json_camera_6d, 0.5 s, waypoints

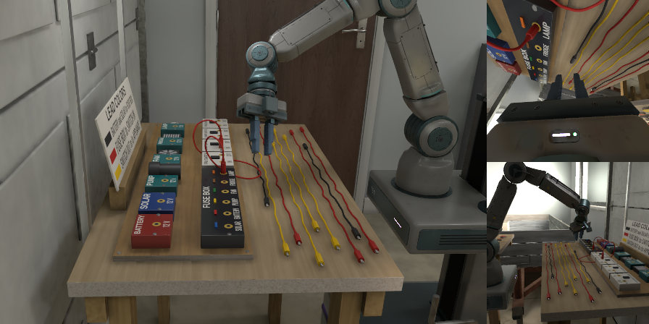R 42 -30 1118, -1 97 -26, 87 14 48, 22. Base. Camera 1266, 3 -93 -36
{"arm": {"position": [0.042, -0.030, 1.118], "rotation": [-0.496, 0.217, 0.841, 0.868, 0.138, 0.476], "gripper": 0.022}, "base": [0.000, 0.000, 0.000]}

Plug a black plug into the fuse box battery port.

{"arm": {"position": [0.050, 0.025, 1.137], "rotation": [-0.075, 0.554, 0.829, 0.996, 0.009, 0.084], "gripper": 0.022}, "base": [0.000, 0.000, 0.000]}
